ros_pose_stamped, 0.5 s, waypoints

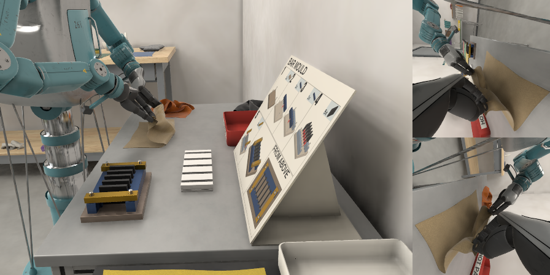R 334 -134 79, 68 0 -74, 3 100 2, 0, tips 16 39 124, 21 49 125, 8 50 125. L 337 29 78, 68 0 -74, -2 100 -2, 0, tips 16 -46 121, 20 -58 125, 5 -54 124. Base. Camera 501 -1175 383, 0 94 -34, 100 -1 -3
right_pose: {position: {x: 0.3344, y: -0.1344, z: 0.0793}, orientation: {x: 0.018, y: 0.931, z: 0.006, w: 0.363}}
right_gripper: {position: 0.0000}
right_thumb: {thumb_x: 0.0155, thumb_y: 0.0392, thumb_z: 0.1243}
right_index: {index_x: 0.0213, index_y: 0.0486, index_z: 0.1251}
right_middle: {middle_x: 0.0079, middle_y: 0.0499, middle_z: 0.1248}
left_pose: {position: {x: 0.3368, y: 0.0289, z: 0.0784}, orientation: {x: -0.016, y: 0.932, z: -0.006, w: 0.363}}
left_gripper: {position: 0.0000}
left_thumb: {thumb_x: 0.0157, thumb_y: -0.0456, thumb_z: 0.1213}
left_index: {index_x: 0.0197, index_y: -0.0579, index_z: 0.1252}
left_middle: {middle_x: 0.0050, middle_y: -0.0543, middle_z: 0.1237}
base: {forward: 0.0000, left: 0.0000, turn_left: 0.000}

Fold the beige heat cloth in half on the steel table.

right_pose: {position: {x: 0.2892, y: -0.1328, z: 0.0418}, orientation: {x: 0.016, y: 0.903, z: 0.004, w: 0.430}}
right_thumb: {thumb_x: 0.0190, thumb_y: 0.0715, thumb_z: 0.1077}
right_index: {index_x: 0.0185, index_y: 0.0270, index_z: 0.1134}
right_middle: {middle_x: 0.0051, middle_y: 0.0399, middle_z: 0.1198}
left_pose: {position: {x: 0.2912, y: 0.0307, z: 0.0410}, orientation: {x: -0.015, y: 0.903, z: -0.007, w: 0.430}}
left_thumb: {thumb_x: 0.0188, thumb_y: -0.0672, thumb_z: 0.1100}
left_index: {index_x: 0.0195, index_y: -0.0376, index_z: 0.1163}
left_middle: {middle_x: 0.0051, middle_y: -0.0466, middle_z: 0.1197}
